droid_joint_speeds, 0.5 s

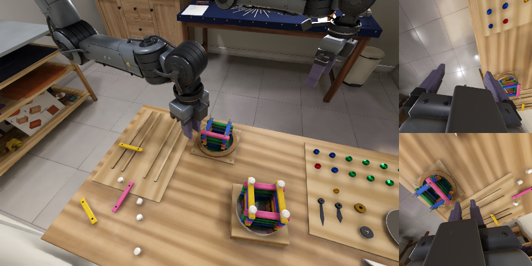R joints 3 -2 -14 96 -6 -101 16, 430 -130 158, -2 1 -100, 6 -100 -1, 23. L joints 29 1 1 71 3 -100 -5, 594 269 220, 0 0 -100, 0 -100 0, 94. Torso joints 632. Base. Camera 705 -351 556, -48 44 -76, 70 71 -3

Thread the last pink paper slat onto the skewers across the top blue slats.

[-0.20, 0.06, 0.50, 0.20, 0.36, -0.04, 0.28, 0.75, 0.00, 0.00, 0.00, 0.00, 0.00, 0.00, 0.00, 0.00, 0.000, 0.000, 0.000, 0.000]
